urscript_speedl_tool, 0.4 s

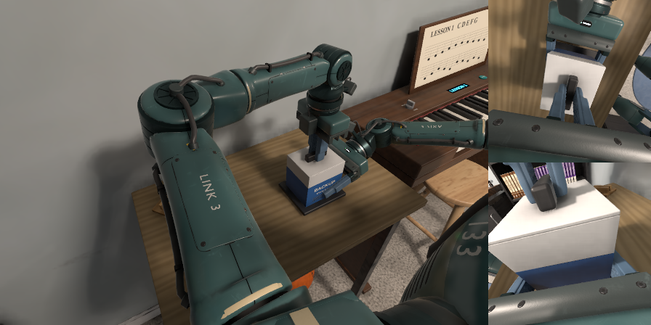R 142 514 473, -84 34 -42, -45 0 89, 88. L 135 418 469, 0 100 1, 45 1 -89, 13. Base. Camera 553, -5 68 73, 100 8 0

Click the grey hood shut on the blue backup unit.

speedl(in_tool([0.000, 0.000, 0.000, 0.00, 0.00, 0.00]), a=5) # right
rq_move(2) # right
speedl(in_tool([0.000, 0.000, 0.002, 0.01, 0.01, 0.00]), a=5) # left
rq_move(190) # left
set_base([0.000, 0.000, 0.000])
